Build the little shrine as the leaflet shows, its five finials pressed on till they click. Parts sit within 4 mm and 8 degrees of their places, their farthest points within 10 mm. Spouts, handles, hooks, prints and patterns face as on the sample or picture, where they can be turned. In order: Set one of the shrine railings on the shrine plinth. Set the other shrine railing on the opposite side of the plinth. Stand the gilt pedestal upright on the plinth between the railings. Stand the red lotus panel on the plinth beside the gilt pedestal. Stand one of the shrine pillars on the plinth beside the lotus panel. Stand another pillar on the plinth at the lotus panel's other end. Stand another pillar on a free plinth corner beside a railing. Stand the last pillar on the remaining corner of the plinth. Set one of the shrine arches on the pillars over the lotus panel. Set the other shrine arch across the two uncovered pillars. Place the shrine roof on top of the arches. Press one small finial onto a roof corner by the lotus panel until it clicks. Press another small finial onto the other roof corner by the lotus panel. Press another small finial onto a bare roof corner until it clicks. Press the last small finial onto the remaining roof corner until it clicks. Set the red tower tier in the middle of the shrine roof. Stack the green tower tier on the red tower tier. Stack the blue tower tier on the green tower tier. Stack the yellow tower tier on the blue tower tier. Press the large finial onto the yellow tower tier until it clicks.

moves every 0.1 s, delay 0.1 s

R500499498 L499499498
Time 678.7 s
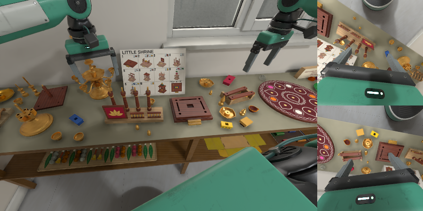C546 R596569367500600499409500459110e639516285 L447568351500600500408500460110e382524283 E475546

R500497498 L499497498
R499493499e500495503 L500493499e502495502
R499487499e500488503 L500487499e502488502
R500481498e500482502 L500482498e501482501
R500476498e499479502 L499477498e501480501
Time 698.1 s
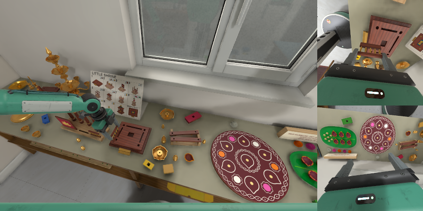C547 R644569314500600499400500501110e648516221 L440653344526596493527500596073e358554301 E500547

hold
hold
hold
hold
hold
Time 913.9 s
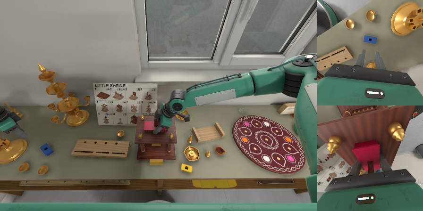C547 R492643344456590500501500400054e600553326 L331644337499600500420500561029e336562247 E500547

hold
R502502499500500499514
R502500499
hold
hold
hold
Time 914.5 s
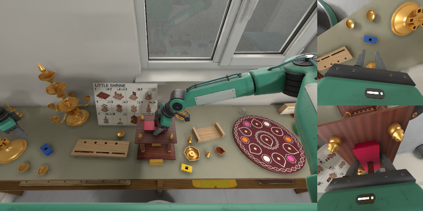C547 R493643343457590500501500400068e600552326 L331644337499600500420500561029e336562247 E500547

hold
R500489499e499492500 L501510499500500500540
R500476499e503485498 L501523499500500500540
R500461499e505480496 L500535498500500500540
R501455498e508478494 L500542498501500500530
R501469498e505487496 L501545499
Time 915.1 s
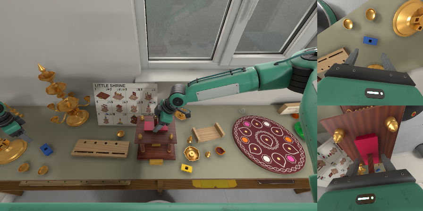C547 R493634343457590500501501400068e601547324 L331654337500600499420500561080e336563250 E500547

Re501495499 L501543499500501500500
R500499499 L501535499
L501525499e504506514
R501499499500500501500 L501512499e503503510
hold
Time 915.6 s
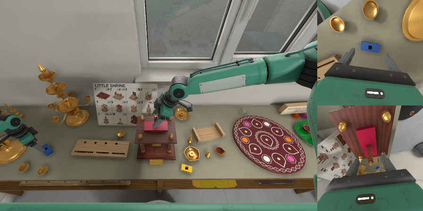C547 R492626343457590500501500400068e602542323 L331675336500600499421501561092e338569257 E500547

hold
L501498499
L501500499
L501509500
L502518501
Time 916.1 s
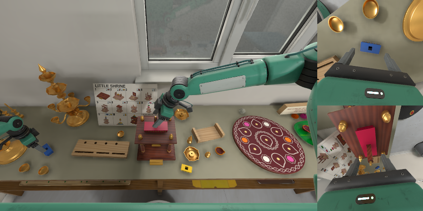C547 R493627343456590500501500400068e602543323 L331677337500600500421500561092e339570258 E500547

L502526502
L501529501
L501523500
R501499498 L501512499
L501504499
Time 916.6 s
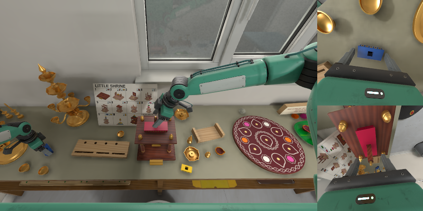C547 R493627343456590500501500400068e602543323 L332690337500600499421501561092e341577264 E500547

hold
hold
L501498499501500500460
L501498499501500500460
L501498499500500500460
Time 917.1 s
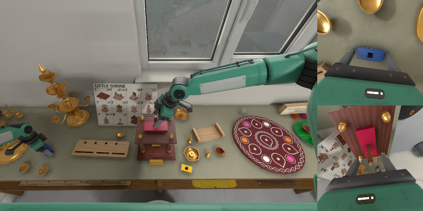C547 R493627343456590500501500400068e602543323 L332691338500600500421500561085e342577264 E500547

L501499499500500500490
L501499499500500500490
L500499499500500501490
hold
L501498499500500500500
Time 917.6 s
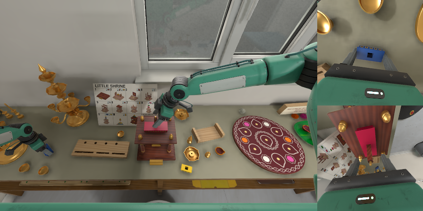C547 R492627343456590500501500400068e602543323 L331691338500600500421500561076e341577264 E500547

hold
hold
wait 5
R513499503500496498493 L501495500
R526500508500492495500 L501492500
R539504512501489493500 L501487499
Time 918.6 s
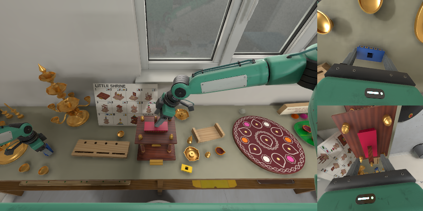C547 R496627344458591498505500400061e604543323 L332690338500600500421500561076e342577264 E500547

R547509515502487492500e518505491 L501481498
R550512516502485491500e515504492 L501470499
R549512516502485491500e513505493 L503461499
R549512516503485491500e512503493 L505453499
R550513517503485491500e512504493 L510450499500499500500
